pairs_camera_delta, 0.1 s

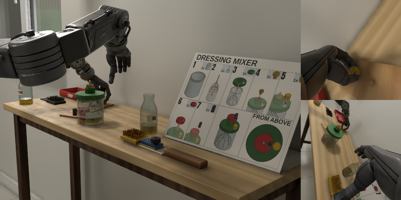R -104 -64 1179, 0 95 30, 5 -30 95, 81, tips 13 -25 94, 17 104 95, 3 104 96, -11 105 93, -24 99 76. L -209 4 1733, 0 98 21, -93 8 -36, 16, tips 13 -25 104, 20 -53 105, 6 -54 105, -8 -34 51, -17 -34 46. Base. Camera 394, 1 -98 -21

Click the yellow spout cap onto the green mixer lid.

R: position x=+0 y=+0 z=+0 index index_x=+0 index_y=+0 index_z=+0 ring ring_x=+0 ring_y=+0 ring_z=+0 little little_x=+0 little_y=+1 little_z=-1 | L: position x=+0 y=+0 z=+0 grip=-15 thumb thumb_x=+1 thumb_y=-13 thumb_z=-4 index index_x=-1 index_y=+7 index_z=-2 middle middle_x=+0 middle_y=+6 middle_z=-3 ring ring_x=+0 ring_y=+0 ring_z=-2 little little_x=+0 little_y=+0 little_z=-2 | base forward=+0 left=+0 turn_left=+0.0
